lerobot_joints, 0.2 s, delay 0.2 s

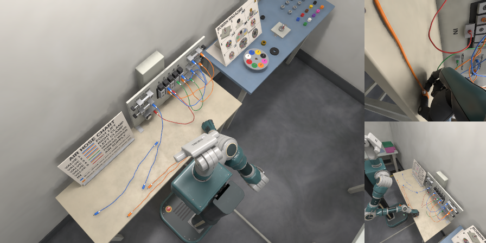R joints -44 12 15 114 -27 -34 8, 245 -411 1, 1 -64 -77, 100 0 1, 1, tips 18 35 105, 20 58 107, 7 43 72, -10 40 64, -21 39 57. Torso joints 783. Base. Camera -30 269 1702, 23 -31 -92, -73 -68 4
{"j1.pos": -44.1, "j2.pos": 11.9, "j3.pos": 15.4, "j4.pos": 113.9, "j5.pos": -27.3, "j6.pos": -33.7, "j7.pos": 8.0, "grip.pos": 1, "thumb_x.pos": 17.8, "thumb_y.pos": 34.8, "thumb_z.pos": 105.5, "index_x.pos": 19.9, "index_y.pos": 58.5, "index_z.pos": 107.1, "middle_x.pos": 6.5, "middle_y.pos": 43.2, "middle_z.pos": 71.9, "ring_x.pos": -9.6, "ring_y.pos": 39.9, "ring_z.pos": 63.6, "little_x.pos": -21.3, "little_y.pos": 39.1, "little_z.pos": 57.1, "t1.pos": 782.7, "forward.pos": 0.0, "left.pos": 0.0, "turn_left.pos": 0.0}

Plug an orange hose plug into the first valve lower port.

{"j1.pos": -45.5, "j2.pos": 12.7, "j3.pos": 15.1, "j4.pos": 118.2, "j5.pos": -25.5, "j6.pos": -37.5, "j7.pos": 6.7, "grip.pos": 0, "thumb_x.pos": 19.3, "thumb_y.pos": 46.4, "thumb_z.pos": 100.0, "index_x.pos": 21.3, "index_y.pos": 45.6, "index_z.pos": 100.4, "middle_x.pos": 6.5, "middle_y.pos": 43.2, "middle_z.pos": 67.3, "ring_x.pos": -9.6, "ring_y.pos": 40.0, "ring_z.pos": 59.1, "little_x.pos": -20.3, "little_y.pos": 40.1, "little_z.pos": 55.1, "t1.pos": 782.6, "forward.pos": 0.1, "left.pos": 0.0, "turn_left.pos": 0.0}
